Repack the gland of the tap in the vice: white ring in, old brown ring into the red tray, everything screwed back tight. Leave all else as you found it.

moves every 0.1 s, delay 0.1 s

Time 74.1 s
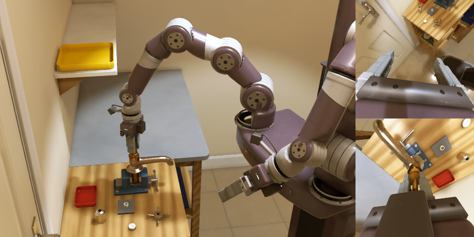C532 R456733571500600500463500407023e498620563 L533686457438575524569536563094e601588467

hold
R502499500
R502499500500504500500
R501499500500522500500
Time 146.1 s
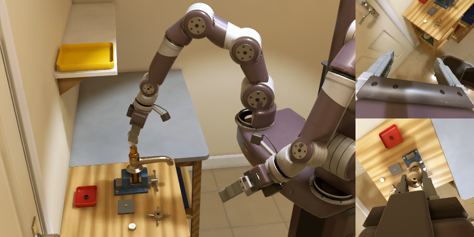C532 R456720571470595506517500599034e513607561 L533686457438575524569536563094e600587466

R501525499
R501523500
R502518500
R501511500
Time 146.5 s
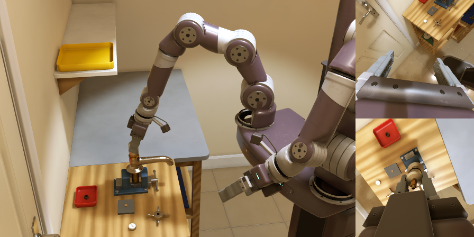C532 R456732571470595506517500599034e506615562 L533686457438575524569536563094e600587466

R502505499
hold
hold
R501501500
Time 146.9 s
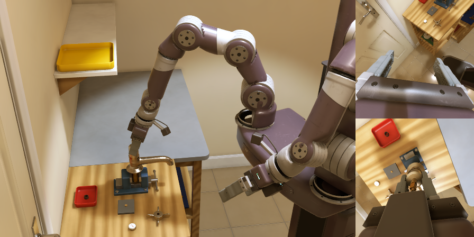C532 R456734571469595506517500599034e505617562 L533686457438575524569536563094e600587466

hold
hold
R501501500500500500513
hold
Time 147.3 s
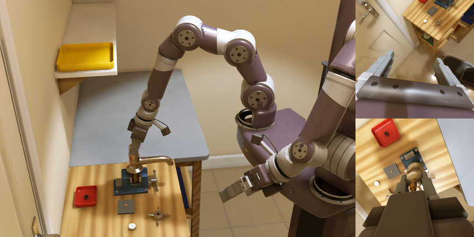C532 R456734571470595506517500599034e505617562 L533686457438575524569536563094e600587466

hold
R501499500
hold
hold
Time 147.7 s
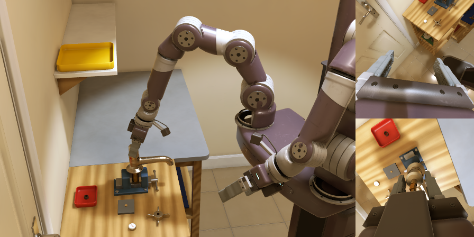C532 R456734571470595506517500599047e505618562 L533686457438575524569536563094e600587466

R501487500
R501474500
R501468499
R501467499
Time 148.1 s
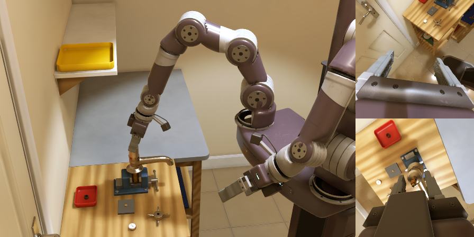C532 R456727571469595506517500599047e508614562 L533686457438575524569536563094e600587466

R501467500
R501467499
R503469493501496499500
R508473485502491499500
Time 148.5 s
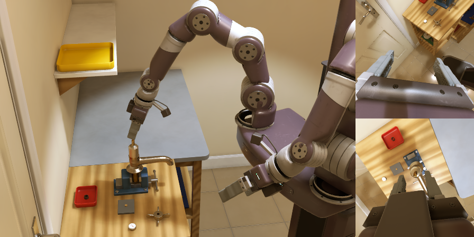C532 R456713570469595505516499599047e516604560 L533686457438575524569536563094e600587466

R515487471502487501500
R521500457501484502504
R524507451500483501500
R525509450500483499500
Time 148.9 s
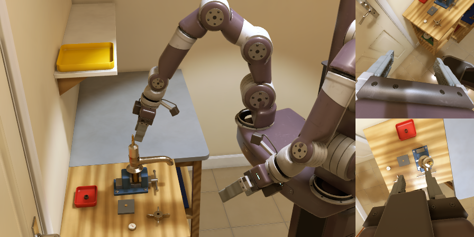C532 R463709555467595501495497600051e523599554 L533686457438575524569536563094e600587466

R525510450500483499500
R524513452500483499500
R522525458500482499500
R518537466501482500500e476519478
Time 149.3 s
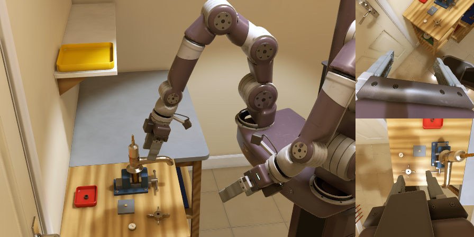C532 R473714535469595494470496595051e526599546 L533686457438575524569536563094e600587466

R511545478503483501500e467528479
R506552487504483501500e463537482
R502554495504482501500
R501553499504483501500
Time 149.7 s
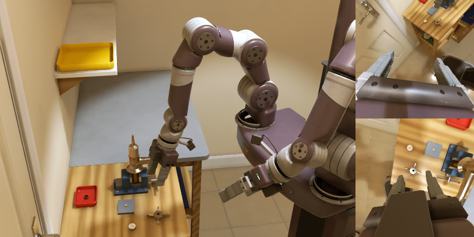C532 R477735527471595491446491584051e513611538 L533687457438575524569536563094e600586466

R503548501505488495500
R505544502507492489500
R505539502506494486500
R505534501505495485500
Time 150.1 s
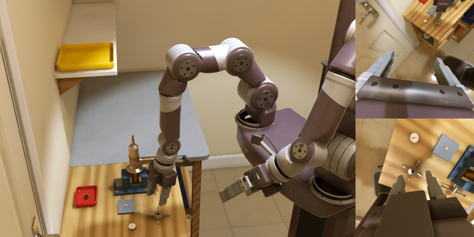C532 R478754527480598495432490573051e501629534 L533686457438575524569536563094e600587466

R504526501504496488500
R503518501503498492500
R503509501501499496500
hold
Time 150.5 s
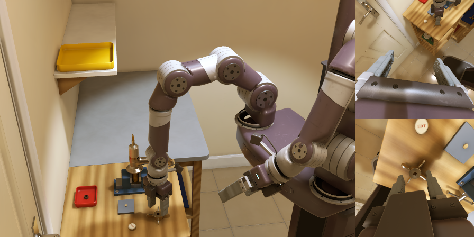C532 R479767528500600500427500568051e495641532 L533686457438575524569536563094e600587466

hold
hold
hold
hold
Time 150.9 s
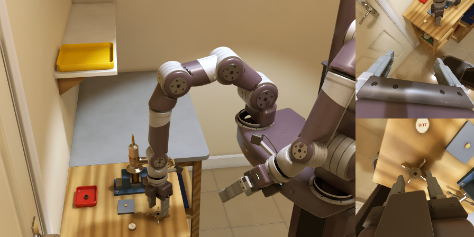C532 R479767528500600500427500568051e494642532 L533686457438575524569536563094e600587466

R500499500
R499499501
hold
hold
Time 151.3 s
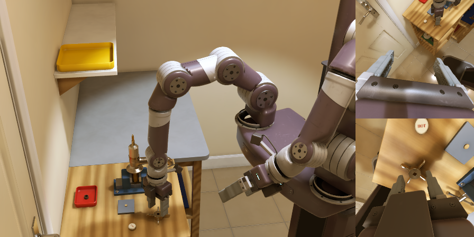C532 R479767528500600500427500568051e494642532 L533686457438575524569536563094e600587466

hold
R502510500500499500500
R502519500500498500500
R501518500500498500500
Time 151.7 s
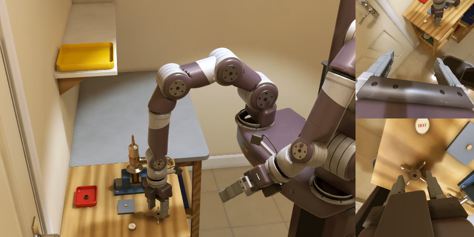C532 R479771528500600500426500567051e494644532 L533686457438575524569536563094e600587466

R501513500
R501507500
hold
hold
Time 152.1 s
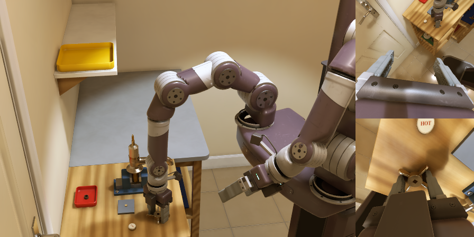C532 R479776528500600500425500566051e492650532 L533686457438575524569536563094e600587466

R501499500500499500460
R501499500500499500460
R501499500500500500460
R501499501500500500490
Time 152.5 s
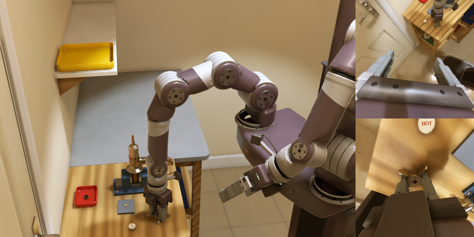C532 R479776528500600500425500566034e492650532 L533686457438575524569536563094e600587466

R501499501500500500490
R501499500500500501490
hold
R500499500500500500500
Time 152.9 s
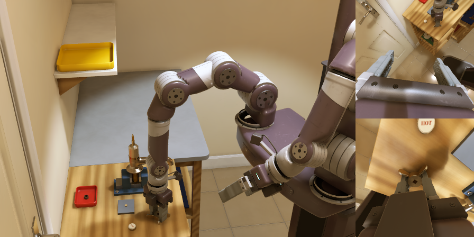C532 R479776528500600500425500566034e492650532 L533686457438575524569536563094e600587466

hold
hold
hold
R501488500499500502500
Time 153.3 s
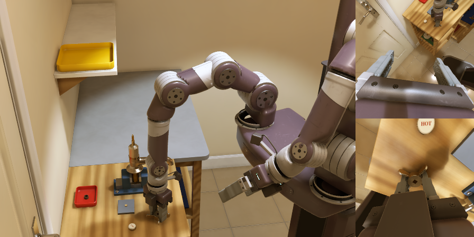C532 R479776528500600500425500566034e492650532 L533686457438575524569536563094e600587466

R500476500499500505500
R498468499497500510500
R498464499496500514500
R497461499495500516500
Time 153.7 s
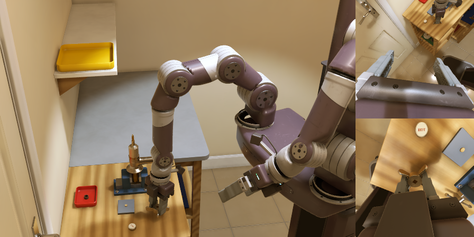C532 R478767527491600497425495566034e495641532 L533687457438575524569536563094e600587466

R497460499495499516500
R498456499497499510500
R500451500499499503500
R500449500500499500500
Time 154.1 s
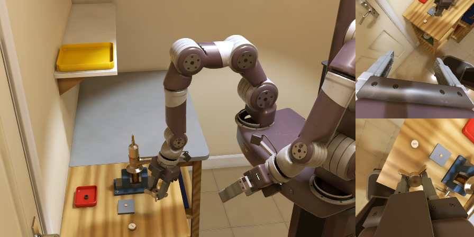C532 R477746527470595491427483566034e504625535 L533686457438575524569536563094e600587466

R500448501501499500500
R498448504501499500500
R495450509501499500500
R488458521503499500500
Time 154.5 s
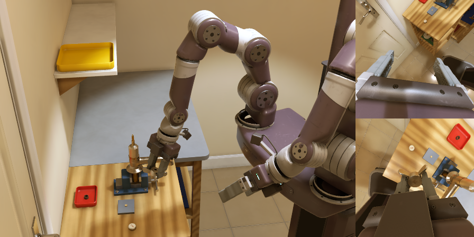C532 R476723528470595491426482565034e517606540 L533686457438575524569536563094e599587466

R482468533504499501500
R476478543505500501500
R474487548505500501500
R474491549505500500500
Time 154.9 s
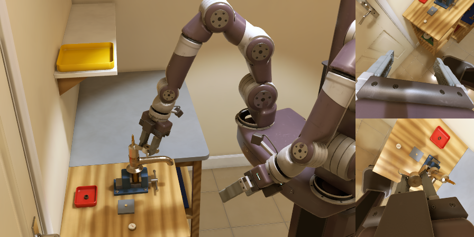C532 R468711542469595496425478563034e524598548 L533686457438575524569536563094e600587466

R476492547505500498500
R481493541504500492500
R486495535503500486500
R488499530501500483500
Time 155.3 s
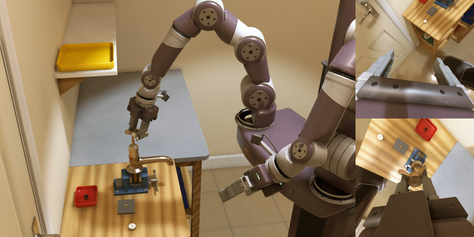C532 R459708561477597501423481561034e519599556 L533686457438575524569536563094e600587466

R490504525500500484500
R494509516499500488500
R498511507499500492500
R501507502
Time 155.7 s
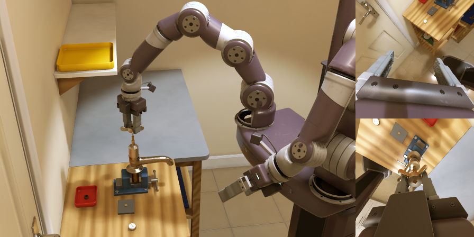C532 R455711570498600500421499561034e509606561 L533686457438575524569536563094e600587466

hold
hold
hold
hold
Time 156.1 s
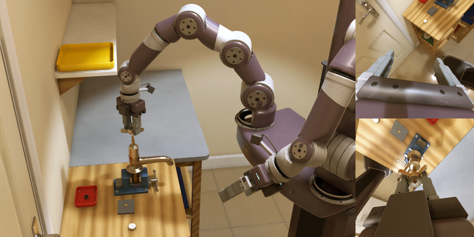C532 R456713571500600500421500561034e507608562 L533686457438575524569536563094e600587466

hold
R501499499
hold
hold
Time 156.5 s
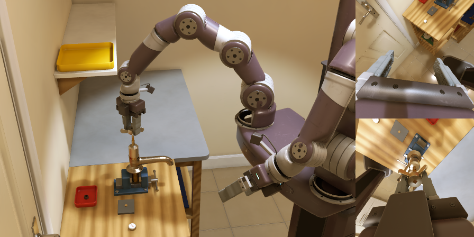C532 R456713571500600500421500561034e507608562 L533686457438575524569536563094e600587466

hold
R502504499
R502509499
R501510500
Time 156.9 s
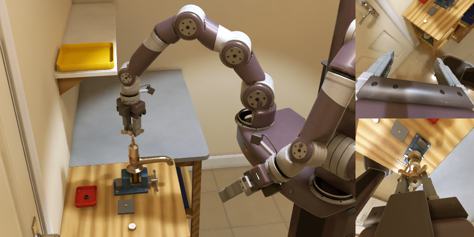C532 R456714570500600500421500561034e506609562 L533686457438575524569536563094e600587466

R501508500
R501508500
R501508499
R501507499
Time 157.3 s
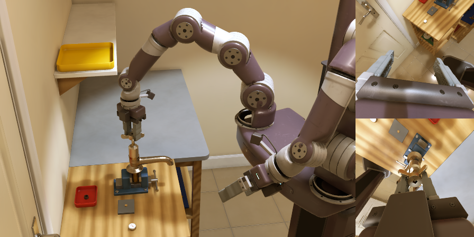C532 R456719571500600500421500561034e504611562 L533686457438575524569536563094e600587466

R501506500500501500500
R502503500500505500500
R502501500500508500500
R502501500500509500500
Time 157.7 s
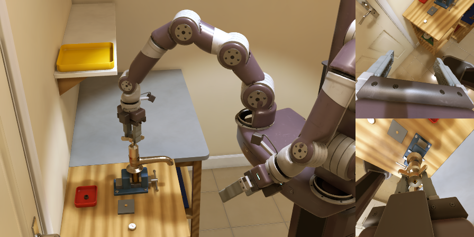C532 R456721570499600500424500565034e503613563 L533686457438575524569536563094e600587466

R501501500500508500500
R501501499500505499500
R501501499500502500500
hold
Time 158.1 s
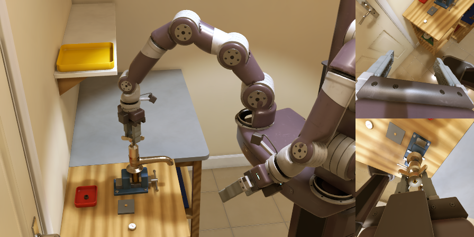C532 R456721571500600500430500571034e503613562 L533686457438575524569536563094e600587466

hold
R501500499
R501500499500501500514
hold
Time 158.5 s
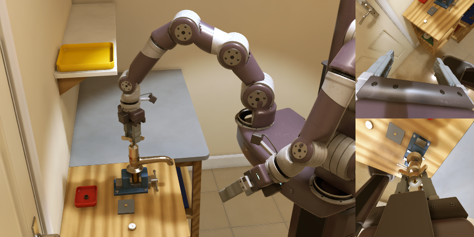C532 R456721571500600500430500571034e503613562 L533686457438575524569536563094e600587466

hold
hold
hold
hold
